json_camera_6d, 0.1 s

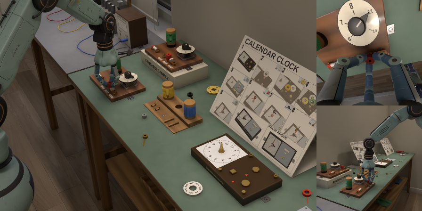R -187 -91 1819, 6 83 56, -30 55 -78, 16, tips 0 -14 146, 15 8 146, -15 8 147. Camera 979, -6 -83 -56
{"arm": {"position": [-0.187, -0.091, 1.819], "rotation": [0.952, 0.120, -0.280, -0.299, 0.548, -0.781], "gripper": 0.016, "thumb": [0.000, -0.014, 0.146], "index": [0.015, 0.008, 0.146], "middle": [-0.015, 0.008, 0.147]}}

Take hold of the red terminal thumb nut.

{"arm": {"position": [-0.186, -0.092, 1.819], "rotation": [0.951, 0.121, -0.284, -0.303, 0.548, -0.780], "gripper": 0.002, "thumb": [0.000, -0.005, 0.142], "index": [0.000, 0.000, 0.139], "middle": [-0.001, 0.000, 0.139]}}
